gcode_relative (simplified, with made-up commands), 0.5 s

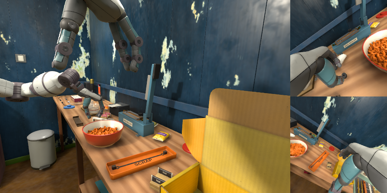R 577 -352 360, 0 0 -100, 100 0 0, 119, tips 21 -14 152, 30 130 154, 6 130 155. L 721 197 74, 0 -1 -100, -100 0 0, 34, tips 22 -31 153, 33 -85 154, 9 -85 155. Base. Camera 472 -652 345, 58 79 -18, 81 -59 2

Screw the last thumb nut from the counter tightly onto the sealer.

T2 G91 G1 X0.0 Y-0.4 Z-14.1 A-0.3 B-0.2 C0.2 S33.8
